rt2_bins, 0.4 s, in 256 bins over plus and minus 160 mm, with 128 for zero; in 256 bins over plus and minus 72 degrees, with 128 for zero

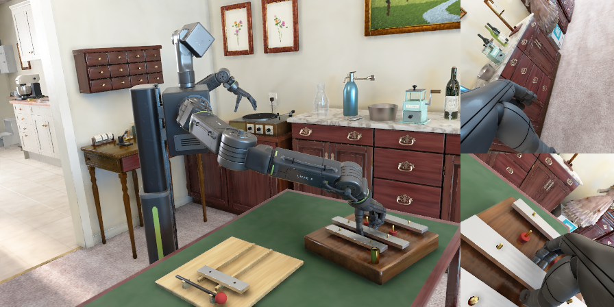R 520 -532 62, -1 1 -100, 88 48 -1, 37, tips 12 15 104, 20 64 105, 5 65 105, -9 35 48, -19 35 43. L 320 453 282, 0 0 -100, -100 0 0, 81, tips 13 10 103, 18 -89 104, 3 -90 105, -11 -90 102, -24 -88 86. Base. Camera 87 -1487 568, 7 96 -25, 99 -9 -7

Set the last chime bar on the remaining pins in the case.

0 128 128 135 128 128 128 134 129 128 128 128 128 128 128 127 128 128 128 131 129 127 132 128 128 128 128 128 128 0 128 128 128 128 128 128 128 128 128 128 128 128 128 128 128 128 128 128
